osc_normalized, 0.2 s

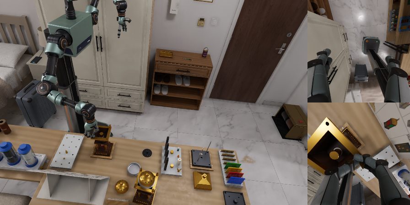R 417 -542 223, 0 -4 -100, -46 -89 3, 0, tips 0 -6 142, 12 -3 140, -12 12 144. L 308 333 580, 0 0 -100, 0 -100 0, 126, tips 0 75 145, 12 -74 147, -12 -74 147. Base. Camera 938 -1327 1377, -12 73 -67, 97 24 9

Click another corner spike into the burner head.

[-0.002, 0.001, -0.023, 0.000, 0.000, 0.000, 1.00, 0.000, 0.000, 0.000, 0.000, 0.000, 0.000, 0.000, 0.000, 0.000, -0.008, 0.005, -0.001, 0.000, 0.000, 0.000, -1.00, 0.000, 0.000, 0.000, 0.000, 0.000, 0.000, 0.000, 0.000, 0.000, 0.000, 0.000, 0.000]
